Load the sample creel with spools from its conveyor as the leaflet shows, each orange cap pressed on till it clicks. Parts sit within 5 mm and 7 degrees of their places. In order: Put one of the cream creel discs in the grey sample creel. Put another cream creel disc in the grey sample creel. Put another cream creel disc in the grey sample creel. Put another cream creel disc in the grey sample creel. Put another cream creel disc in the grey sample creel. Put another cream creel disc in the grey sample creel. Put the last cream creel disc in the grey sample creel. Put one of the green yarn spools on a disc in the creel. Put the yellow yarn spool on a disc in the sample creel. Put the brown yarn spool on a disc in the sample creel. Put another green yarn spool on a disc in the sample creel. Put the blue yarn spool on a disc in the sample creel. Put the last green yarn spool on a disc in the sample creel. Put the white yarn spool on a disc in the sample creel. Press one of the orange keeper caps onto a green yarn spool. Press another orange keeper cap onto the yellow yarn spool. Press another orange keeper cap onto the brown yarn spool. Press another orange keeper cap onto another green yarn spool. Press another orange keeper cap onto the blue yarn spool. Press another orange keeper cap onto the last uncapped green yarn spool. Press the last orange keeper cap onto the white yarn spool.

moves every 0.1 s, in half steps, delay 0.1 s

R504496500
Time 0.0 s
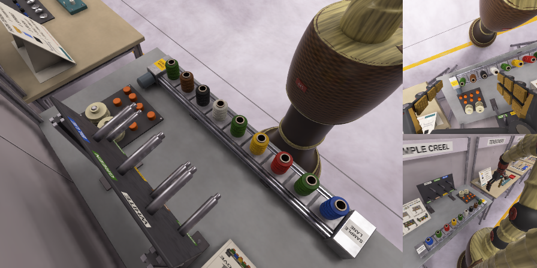C560 R520576439500600500540500408132e615465420

B501497500
B505491500
B510481500
R496500504 B516471500
B521462500
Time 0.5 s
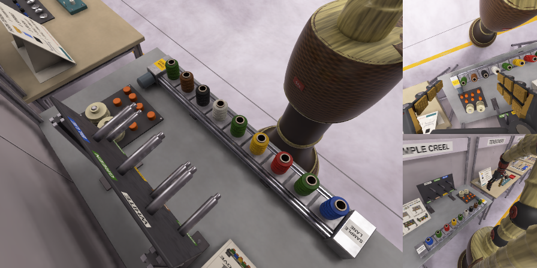C560 R517575442499600500540501408132e612465423

B525454500
B528447500
B531442500
B533438500
B535436501
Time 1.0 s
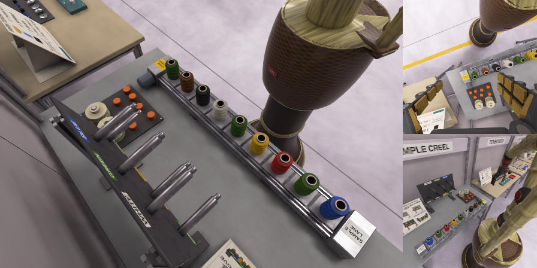C560 R493576460500600500540500408132e590465440

B535436501
B534438500
B531441500
B529446500
B526452500
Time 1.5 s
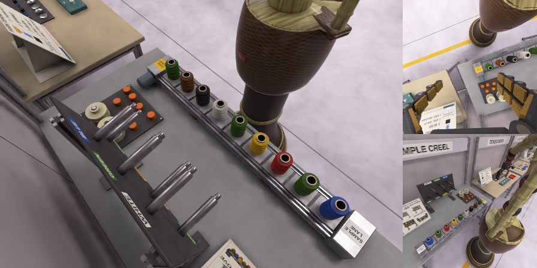C560 R464576483500600500540500408132e563465462

B522460500
B517469500
B511478500
B506488500
hold
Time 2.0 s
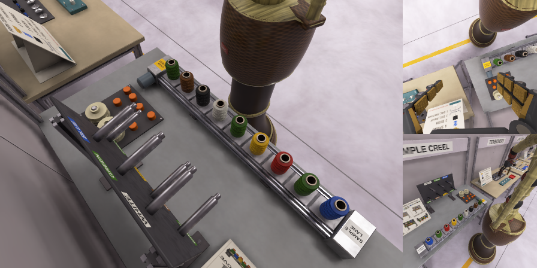C560 R450576494500600500540500408132e547465475

hold
hold
hold
hold
hold
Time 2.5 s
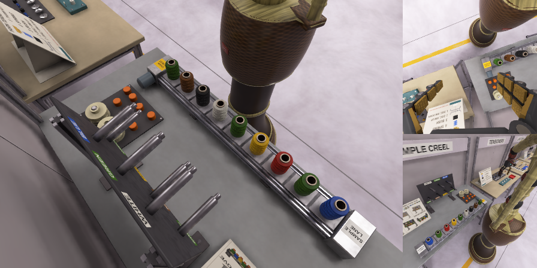C560 R450575494500600500540500408132e545465476

hold
hold
hold
hold
R494512472500498500492
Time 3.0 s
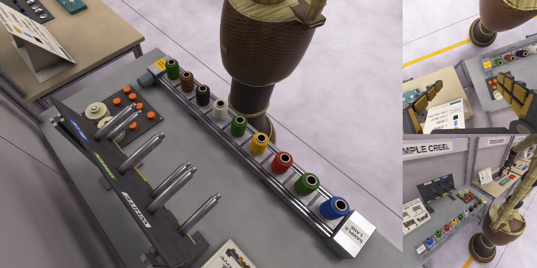C560 R450575494500600500540500408132e545465476

R485526444500496500482
R477540420500494500500
R473544412500494500472
R473548406500494500500
R473550404498492502466
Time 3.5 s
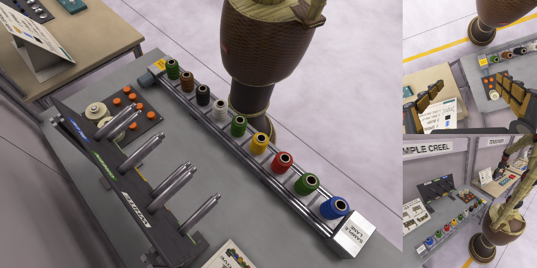C560 R444584478501600501544500410125e539467473

R473554402498492502500
R473554402498492502474
R471556402498494502500
R471556404498494502485
R471558406498492502500
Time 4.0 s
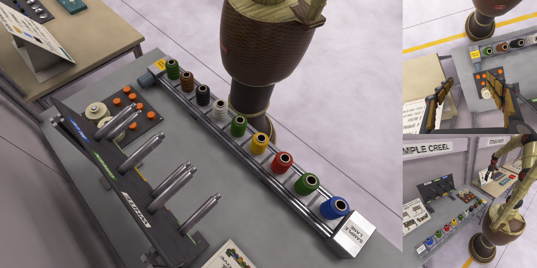C560 R437599453500600501549501413086e526472466

R469558406498492502490
R471560406498492502500
R471560406498492502492
R471560406498494502500
R471562408498494502495
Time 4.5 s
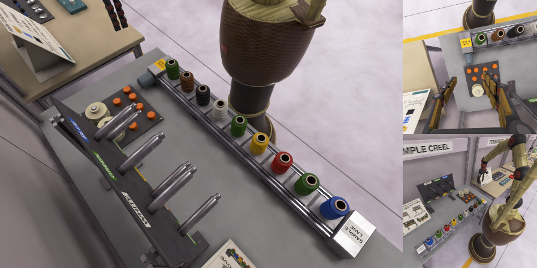C560 R429615428500600501555501416069e511481455

R471564410498494502500
R471564410498492502496
R471564410498492502500
R471564410498494502497
R471566412496494502500
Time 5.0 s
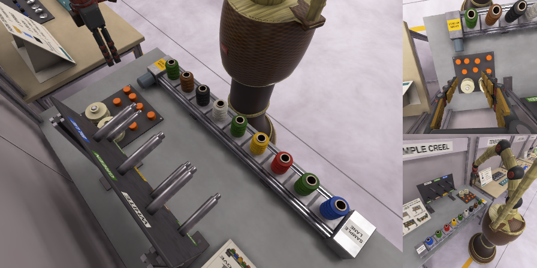C560 R421632405500600501559501419061e498495440

R471566412496492502500
R471566414498492502500
R471566416498494502500
R473566420498494502500
R475562426498494502500
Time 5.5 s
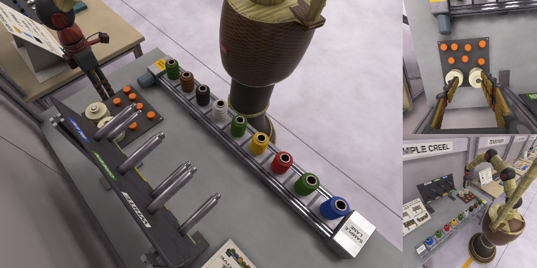C560 R414650382501600501563500423059e487514425

R479552436
R483540450498496502500
R488520472
hold
hold
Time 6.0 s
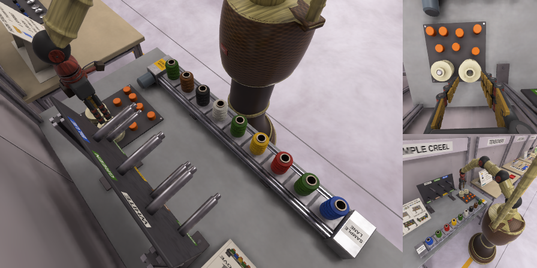C560 R410661368500600501566501425059e482530416

hold
hold
hold
hold
R502494504
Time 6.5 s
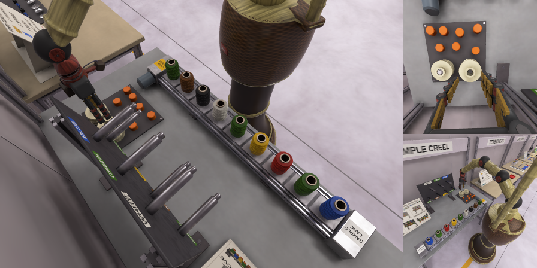C560 R410661368500600500566500425059e482530416

hold
hold
hold
hold
hold
R500522502
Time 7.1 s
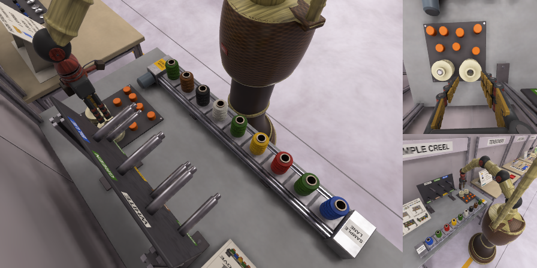C560 R410660369500600500566500425059e482529416

R500548500
R502568502
R502564500498500500500
R502554500
R502540502
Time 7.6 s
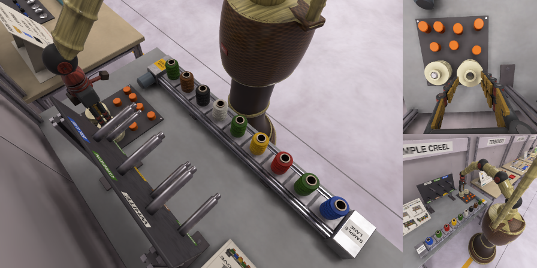C560 R409673368500600500566500425059e480538414

R502520504
R502504504
R502496502
R502496502500500500463
hold
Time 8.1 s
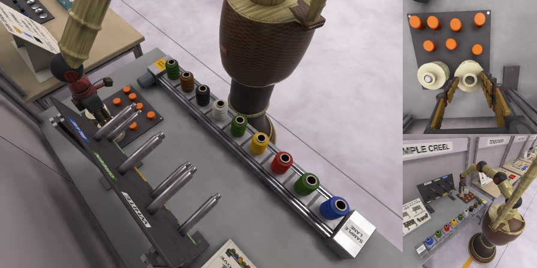C560 R409678368500600500566500425059e479542414

hold
hold
hold
hold
hold
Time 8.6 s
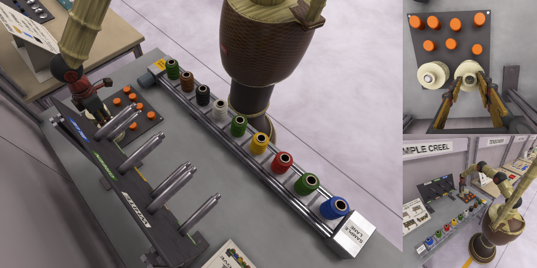C560 R409679368500600500566500425038e479542414

hold
R502494502
R502480504
R502464504
R500456504
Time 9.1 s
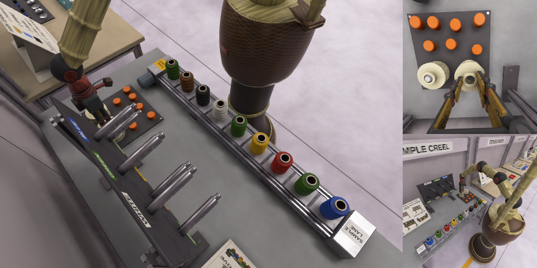C560 R409678368500600500566500425036e479542414

R502462502
R502478502
R502488502
hold
hold
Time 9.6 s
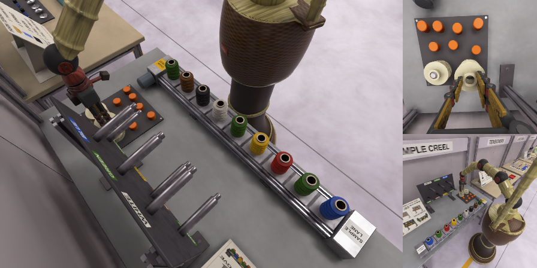C560 R409671368500600500566500425036e480537414

hold
hold
R504494504
hold
R502494504
hold
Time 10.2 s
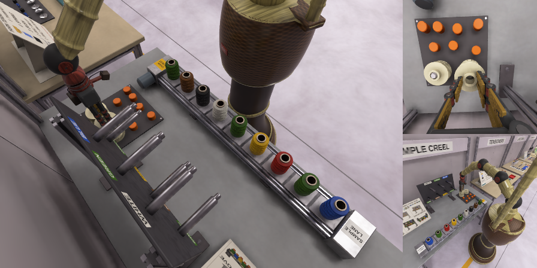C560 R410671368500600500566500425036e480536415

hold
R506478504494502508500
R512458504488502518500
R530440506484502526500
R548440513482502528500
R558446513480500530500
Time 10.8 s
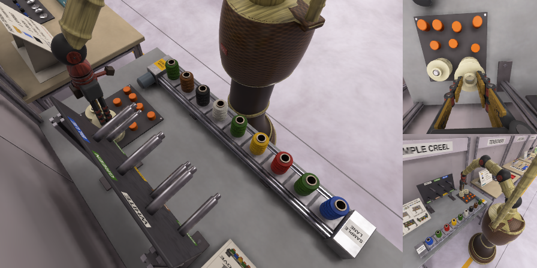C560 R412665368490599493565502424036e486525418

R562454513478500530500
R564464511478500528500
R566466511478498528500
R568468509478498528500
R572468507476498528500
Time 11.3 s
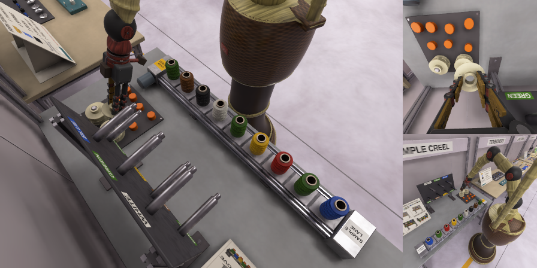C560 R427654371464590474564504423036e502505424

R574470505476498528500
R574470503476498530500
R572472501478498530500
R570472499478498530500
R568470493476498530500
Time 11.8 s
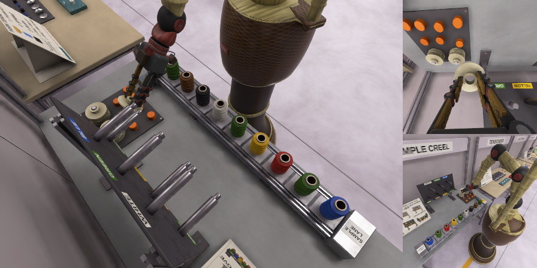C560 R446646372444571457564505423036e514500427

R568468489474498528500e524526468
R566466483474496528500e520532460
R564464477474496528500
R556462469472496526500
R546456460472496526500
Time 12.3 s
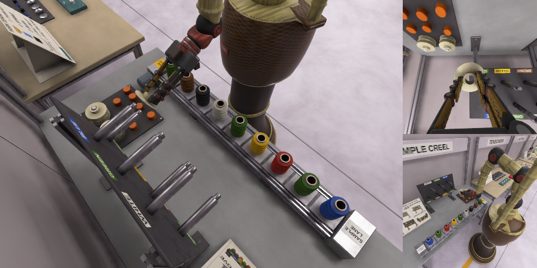C560 R463639369430544444564504424036e522505420

R530462460474496522500
R518470466480496516500
R508482480488498508500
R502492494
hold
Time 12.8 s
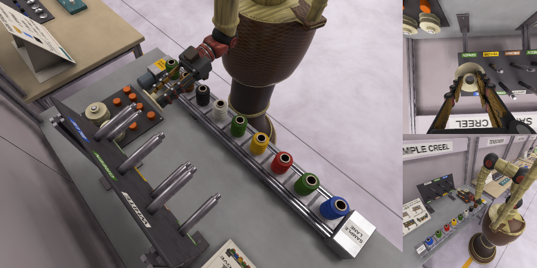C560 R470631360426522436566500425036e527512413

hold
hold
hold
hold
R500498500
hold
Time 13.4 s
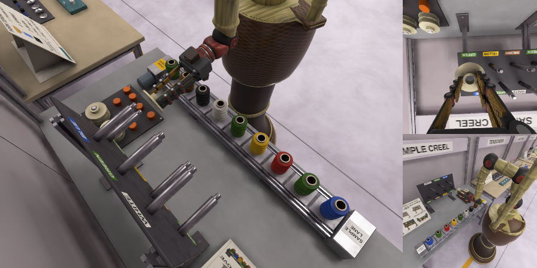C560 R470631360426521436566500425036e527512413

hold
hold
R484500490500500502500
R466504478
R458506472
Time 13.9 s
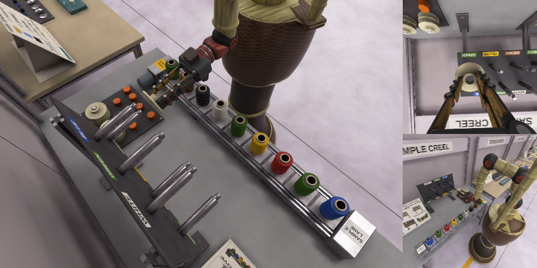C560 R469631359426521436566500425036e526513412

R464506476
R472504480
R478502482
R478502482
R472502478
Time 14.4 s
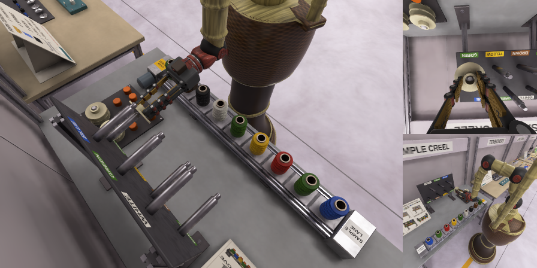C560 R460634352426521436566501425036e522516410

R462508470
R452510461
R446512455
R444510455
R446510457
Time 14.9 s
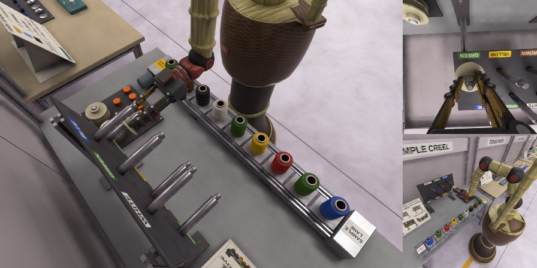C560 R449637343426521436566501425036e517521408

R452508461
R466506472
R480500484498500500516
R494498496
R500496502500500500500
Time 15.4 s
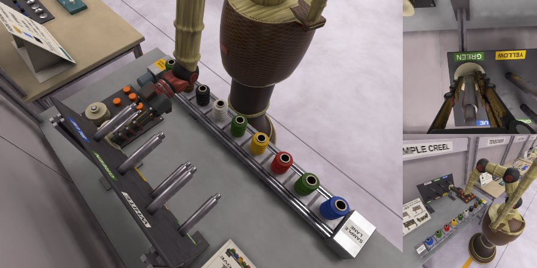C560 R438640333426521436566500425036e512526405

R500496502
hold
hold
hold
hold
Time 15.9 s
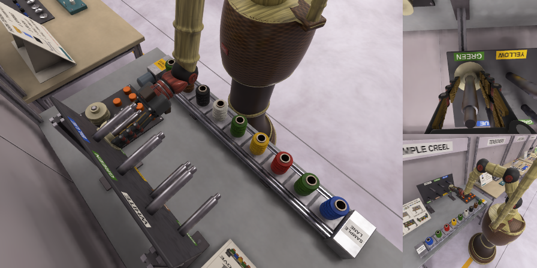C560 R438640333426521436566500425052e512526405

hold
hold
R502496504
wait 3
R526488524
R552482547
R575474567
R583472573
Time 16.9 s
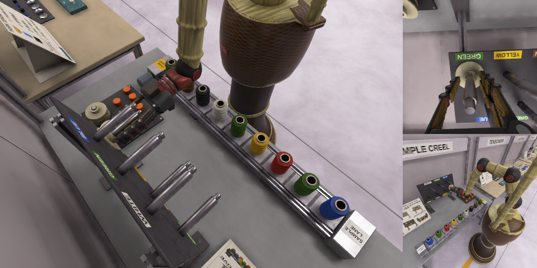C560 R443639337426521436566500425052e514523406

R587472577
R581476577502500500506
R561488575510500492500
R535506570522500482500
R501524564528500476500
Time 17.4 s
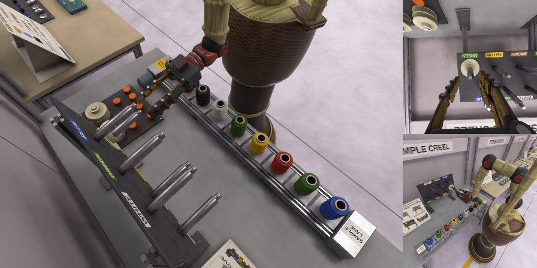C560 R463634356427525436566501425052e523513413

R473540556530502472500
R452548544528504470500
R444548531528504470500
R440546523528502470500
R440544519526502468500
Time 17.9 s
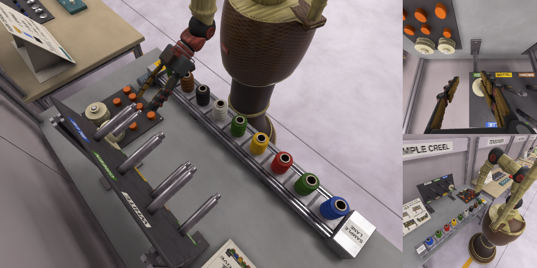C560 R456644368436555447566505425058e518504422

R438542515526502468500
R436542513526502468500
R434540507526502468500
R434540505526504468500
R434538503526504468500
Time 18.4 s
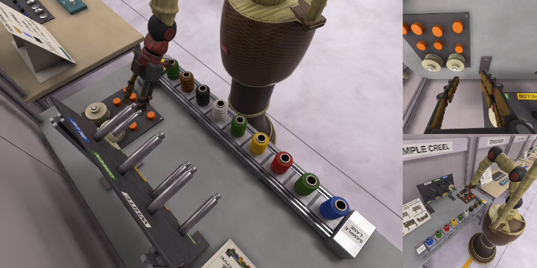C560 R439656370454581464566504425058e507505424

R436538501526502468500
R434538501524502468500
R432538501524502468500
R434536497524502468500
R436534497522500468500
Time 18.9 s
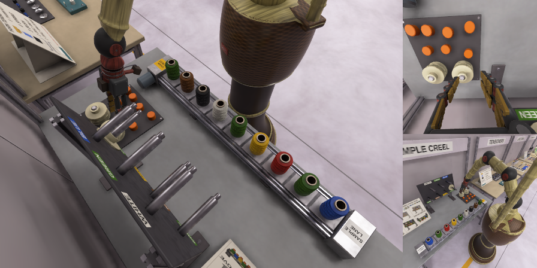C560 R422667369479597485566502424058e492519419

R446528497518500474500
R460522498514500480500
R480508500508502490500
hold
hold
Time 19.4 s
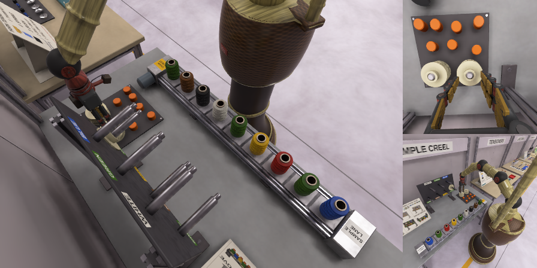C560 R409675368501600500566500425058e479540414

R504496504
hold
hold
hold
R500498502
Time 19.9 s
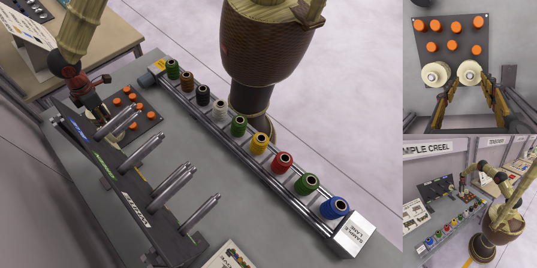C560 R410675368500600500565500424058e479540414

R500498502
hold
hold
hold
R502516502
R502536502
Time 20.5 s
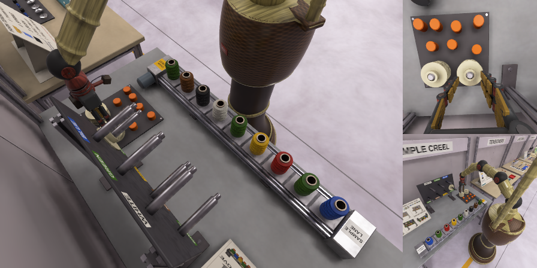C560 R409675368500600500565500424058e479540414

R504546502
R500534502
R502516504
R502502504
hold
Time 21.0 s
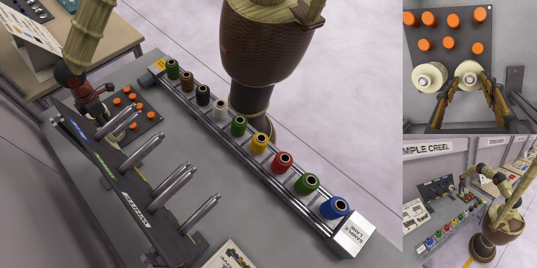C560 R409684368500600500565500424058e478547413

R502496504498500500464
hold
hold
R502496502
hold
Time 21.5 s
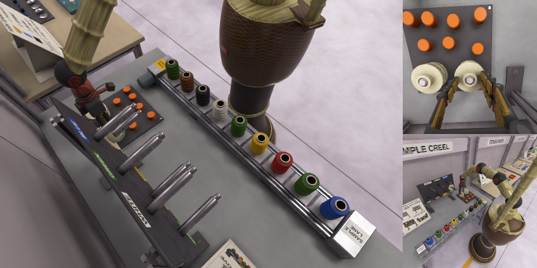C560 R409684368500600500565500424058e478547413

hold
hold
hold
hold
hold
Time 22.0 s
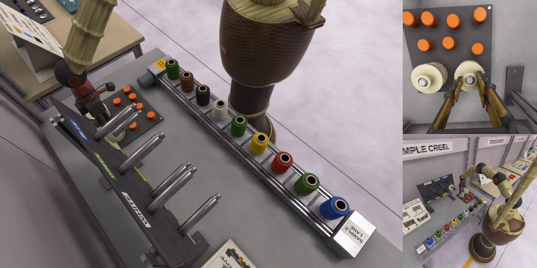C560 R409684368500600500565500424037e478547413

R502494502
R502474502
R502454502
R500442502
R502450504
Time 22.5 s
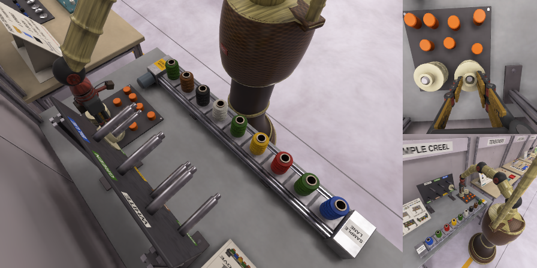C560 R409680368500600499565500424036e479543414

R502468504
hold
hold
hold
hold
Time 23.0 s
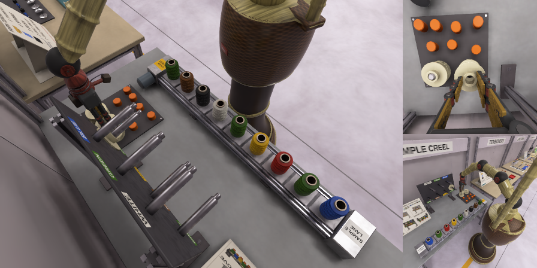C560 R409674368500600500565500424036e480539414

hold
R502494504
R504492504
R504492504
hold
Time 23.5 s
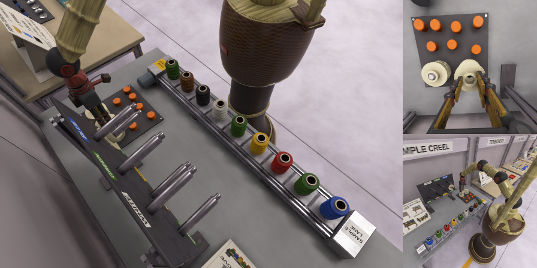C560 R409674368500600500565500424036e480539414

hold
hold
R520478508496500508500
R540462514490500518500
R566450519482500526500
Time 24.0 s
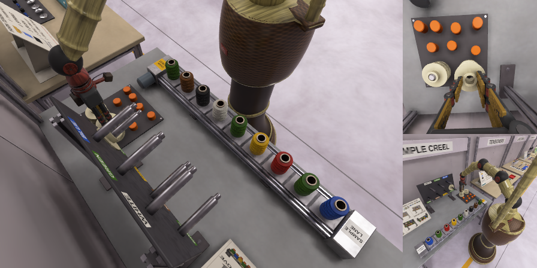C560 R411672368497600498565500424036e481536415

R586454521480500528500
R596462517478498530500
R596468513478498528500
R594472507478496526500
R592470501478496526500
